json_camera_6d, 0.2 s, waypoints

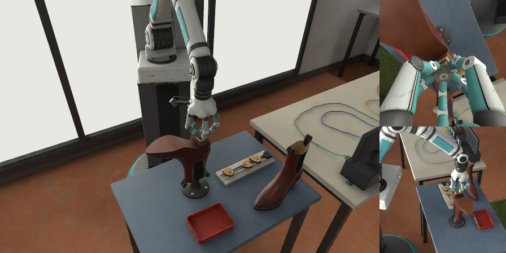R 43 16 1033, 0 79 62, 86 -31 39, 29, tips 0 -23 146, 25 -7 145, 14 18 146, -13 18 145, -24 -7 146. Base. Camera 951, 0 -79 -62
{"arm": {"position": [0.043, 0.016, 1.033], "rotation": [-0.502, -0.534, 0.680, 0.865, -0.312, 0.393], "gripper": 0.029, "thumb": [0.000, -0.023, 0.146], "index": [0.025, -0.007, 0.145], "middle": [0.014, 0.018, 0.146], "ring": [-0.013, 0.018, 0.145], "little": [-0.024, -0.007, 0.146]}, "base": [0.000, 0.000, 0.000]}

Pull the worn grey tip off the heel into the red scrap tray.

{"arm": {"position": [0.042, -0.002, 1.020], "rotation": [-0.502, -0.533, 0.681, 0.865, -0.312, 0.393], "gripper": 0.014, "thumb": [0.000, 0.000, 0.132], "index": [-0.006, 0.002, 0.126], "middle": [-0.006, -0.007, 0.125], "ring": [0.006, -0.007, 0.125], "little": [0.008, 0.002, 0.125]}, "base": [-0.001, 0.001, 0.000]}
